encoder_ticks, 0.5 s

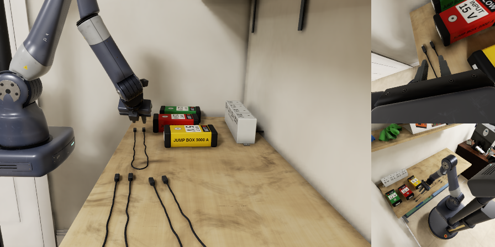R joints -5 37 113 70 51 42, 398 194 917, 2 73 -68, 100 -6 -4, 29. Torso joints 511. Base. Camera 560 -882 1223, 1 96 -28, 100 -1 2
1991,2466,3339,2845,2628,2528,29,511,0,0,2048

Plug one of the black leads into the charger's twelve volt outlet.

1930,2502,3297,2849,2592,2522,29,511,0,0,2048
